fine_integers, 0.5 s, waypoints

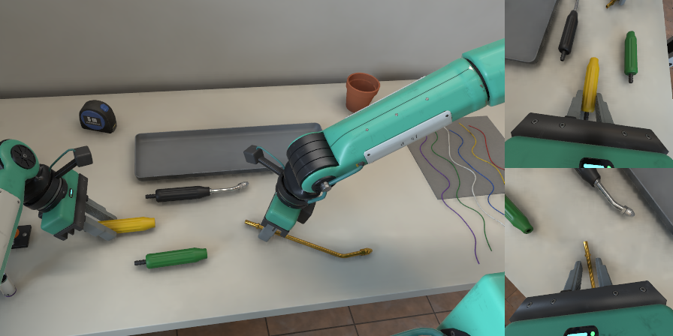R 484 215 14, 12 22 -97, 86 -51 -1, 26. L 520 507 16, 0 -59 -81, -100 -1 1, 24. Camera 17 376 704, 66 -17 -73, -17 -98 7
48397,21536,1427,-25934,-14853,-3340,2643,52048,50664,1577,18696,-18480,5950,2390

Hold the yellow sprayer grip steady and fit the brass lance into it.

48348,21524,1428,-25937,-14846,-3329,43,52051,50660,1547,18705,-18483,5921,0
